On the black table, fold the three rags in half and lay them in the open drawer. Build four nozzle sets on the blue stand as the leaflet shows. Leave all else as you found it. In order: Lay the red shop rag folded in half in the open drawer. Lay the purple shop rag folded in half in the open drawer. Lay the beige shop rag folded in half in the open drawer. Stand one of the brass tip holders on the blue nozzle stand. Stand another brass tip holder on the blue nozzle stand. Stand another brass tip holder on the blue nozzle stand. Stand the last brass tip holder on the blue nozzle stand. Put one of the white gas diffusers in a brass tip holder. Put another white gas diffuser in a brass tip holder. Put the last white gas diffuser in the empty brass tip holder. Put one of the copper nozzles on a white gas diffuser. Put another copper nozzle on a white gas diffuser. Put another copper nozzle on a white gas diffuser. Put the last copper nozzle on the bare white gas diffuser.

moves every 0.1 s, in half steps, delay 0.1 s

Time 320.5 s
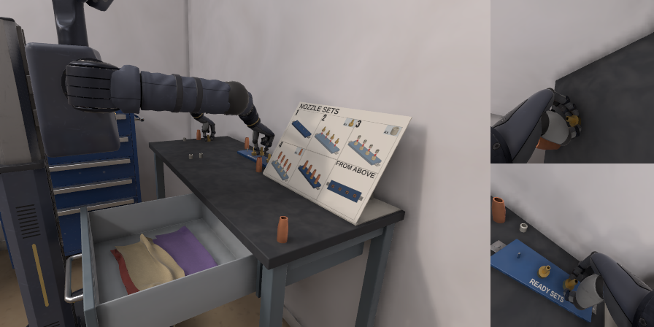C517 R520576539500600500587500550008t514530624i515562625m507545563r490543556l478542551e491515447 L452583629500600500436500423015t515469624i524440625m506438625r490460563l479461556e365506586

R502510499 Lr500500497l500500498
R502514499 Lr500500497l500500498
R500514500
R500514500 Lm500506498r500499497l500499498
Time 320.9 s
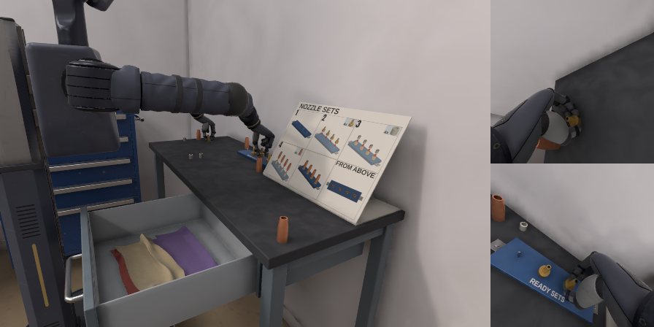C517 R520578539500600500587500550008t514530624i515562625m507545563r490543556l478542551e491516447 L452583629500600500436500423015t515469624i524440625m506438625r490460559l479461554e365506586

R500514500
R500512500
R500508500 Lt500487496r500499499l500499499
hold
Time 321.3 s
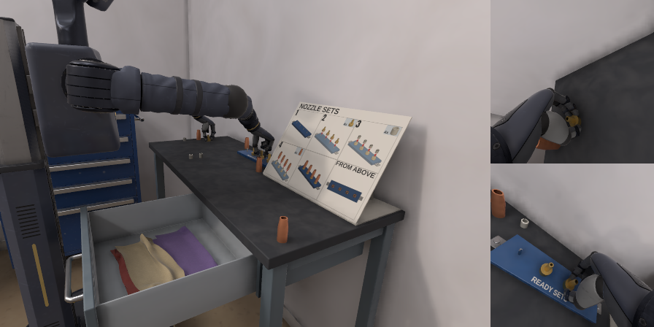C517 R520580539500600500587500550008t514530624i515562625m507545563r490543556l478542551e491518447 L452583629500600500436500423015t515469624i524439625m506437625r490459557l479460552e365506586

hold
R502504499t501506499i501494499 Lr499499499l500499499
R502500499t501500500i500499500
Rt500498500i500502500
Rt500497500i500503500
Rt500497500i500504500
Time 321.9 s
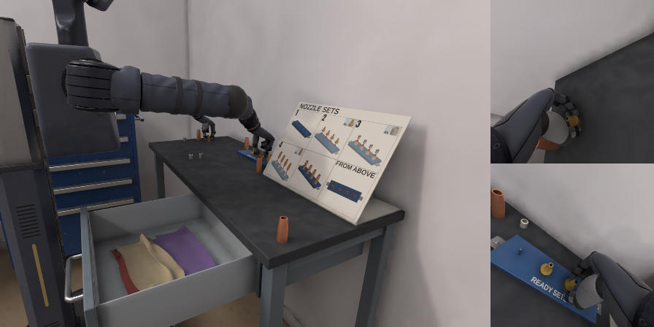C517 R520580539500600500587500550012t514528624i515564625m507545563r490543556l478542551e491518447 L452583629500600500436500423015t515469624i524439625m506437625r490458556l478458551e365506586

hold
Rt500498500
Rt500498500
R500498500 L500500500
R500488500t500499500i500501500 L500490500
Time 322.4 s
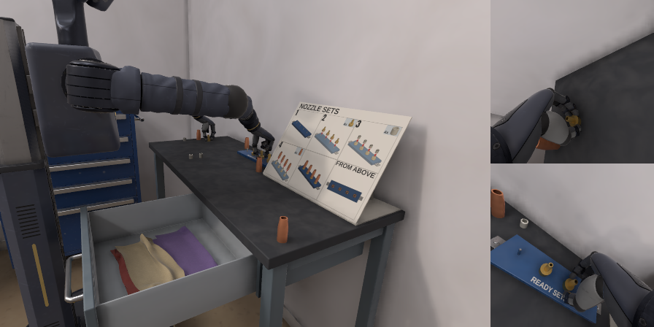C517 R520580539500600500587500550016t514525624i515567625m507545563r490543556l478542551e491518447 L452583629500600500436500423015t515469624i524439625m506437625r490458556l478458551e365506586

R500472500m500499502r500499501l500499501 L500478500
R500456500i500501500m500499506r500500503l500500503 L500466500
R495448495i500501500r500498506l501498505e507468494 L503458495
R482446480500496500500t501500500m499500506r500499504l500499503e514462476 L515458479500504500500e499480498
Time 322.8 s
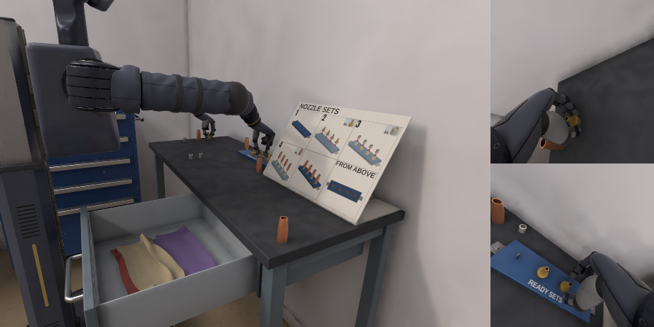C517 R520572539500600500587500550016t514525624i515568625m507544567r490542559l478541554e492513446 L452577629500600500436500423015t515469624i524439625m506437626r490458556l478458551e363505586

R469452459500494500500i500501500m499500506r500497504l501498505e523466453 L528464464500510500500e506484498
R455466439500492500500m500500502r500498503e529474435 L543472450500514500500e518482497
R444486426498490501500m500500502r500499504l501499503e527484429 L550484439500514500500
R442494420498490501500m500500502r500500502l500500502e524490426 L557490432500516500500t499488497m500507497r500499500
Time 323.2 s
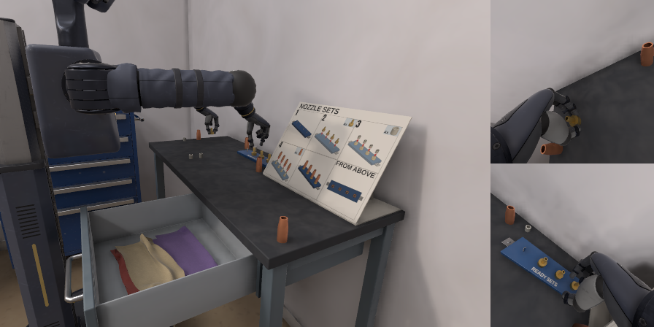C517 R511565528501600500584499555017t515525624i515569625m506544571r490539564l479539559e497507433 L460571619500600500429500429015t515469624i524439625m506437626r490458556l478458551e366501585

R443500416499488502500t500499500r500500502e521492420 L556496430500520500500
R444502411501488502500m500500502r500501501e516496419 L559498427500522500500
R446502411501488502500e512496418 L562498422500522500500
R458502424498490501500 L565498417500522500500
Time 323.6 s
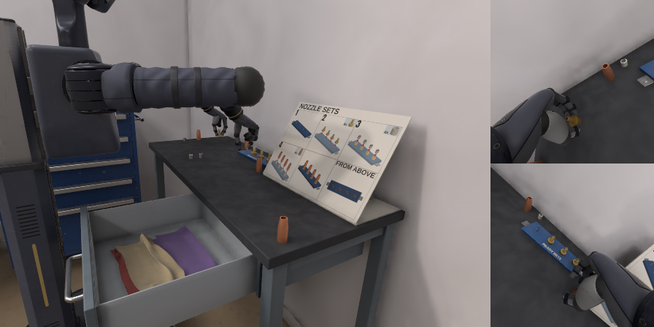C517 R498565510500600501579499562017t515524624i515569625m506544574r490540566l479539560e500506416 L472571603500600500419500441015t513469624i524440625m506437626r490457556l478458551e375500584

R469502444498492501500 L567498416499522498500
R482502470 L568500420499520498500e560498484
L565500425500520500500e559492481
L564500428500520500500
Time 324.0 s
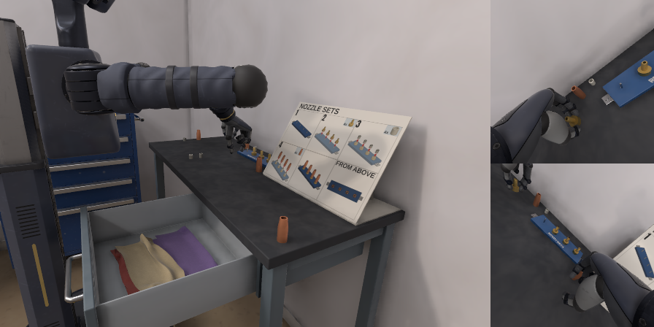C517 R494565502501600501577499564017t515524624i515569625m506544574r490541566l479539560e500506409 L486571586500600500411500454015t513469624i524440625m506437626r490457556l478458551e387500580

L562502430500518500500t501487496
L563504432499516498500
L560506437499514498500e555504471
L549510448500512500500
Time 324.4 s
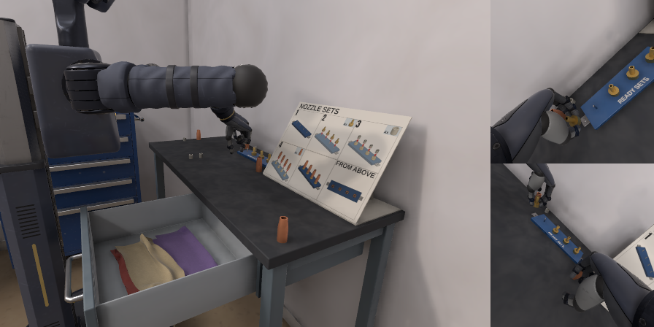C517 R494565502500600500577500564017t515524624i515569625m506544574r490541566l479539560e500506409 L499572571500600500406500465015t514469624i524440625m506437626r490457556l478458551e399501575

L537510461500508500500
L523512476
L511508487
L503504495
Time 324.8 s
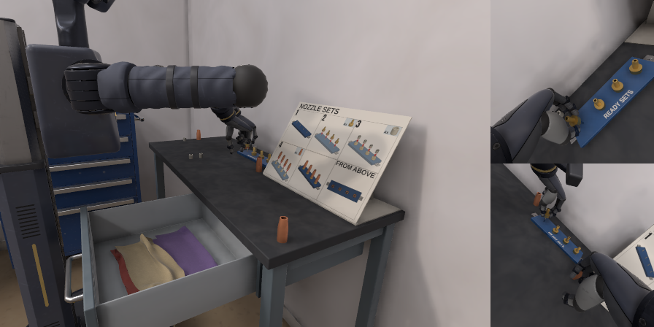C517 R494565502500600500577500564017t515524624i515569625m506544574r490541566l479539560e500506409 L505574565500600500405500469015t514469624i524440625m506437626r490457556l478458551e405503571

hold
L500500500t502488497m500508497
hold
hold
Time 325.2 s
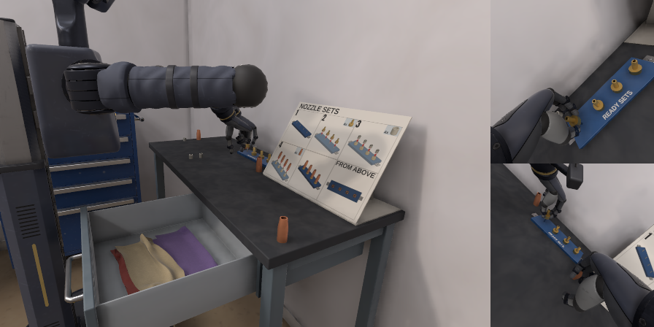C517 R494565502500600500577500564017t515524624i515569625m506544574r490541566l479539560e500506409 L505574565500600500405500469015t514469624i524440625m506437626r490457556l478458551e405503571

L500500500
L501502498
L501506498
L500508500
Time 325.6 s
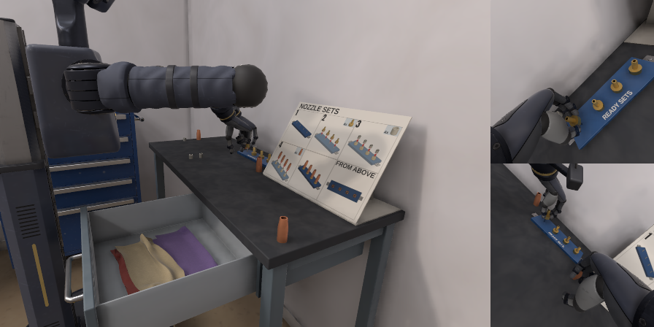C517 R494565502500600500577500564017t515524624i515569625m506544574r490541566l479539560e500506409 L505575565500600500405500469015t515469624i524440625m506437626r490457556l478458551e406504571

L498506501
L498506501
hold
hold
